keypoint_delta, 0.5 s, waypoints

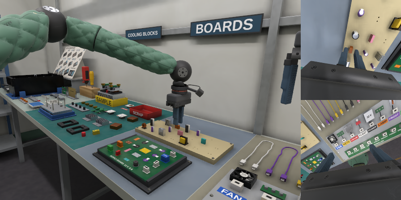R 296 77 307, 0 100 0, 49 0 -87, 110. L 120 270 758, 0 100 0, -70 0 -72, 20. Camera 308, 0 23 97, 100 -1 0

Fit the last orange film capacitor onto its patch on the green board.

R500500500500500500500500500 L500518500
